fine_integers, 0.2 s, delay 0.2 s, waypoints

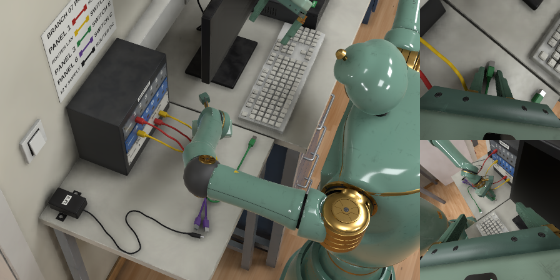R 418 -277 307, 30 67 -67, 91 -41 0, 110. L 506 -87 17, 23 -45 -87, -90 -44 0, 26. Base. Camera 72 947 1526, 23 -54 -81, -92 -40 1
41823,-27681,30704,-21290,-13683,-9369,11000,50619,-8727,1743,23786,-14776,6397,2555,0,0,0

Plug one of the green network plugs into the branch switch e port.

41815,-27661,30764,-21293,-13682,-9361,11000,50621,-8714,1736,23782,-14791,6404,0,28,-14,-3
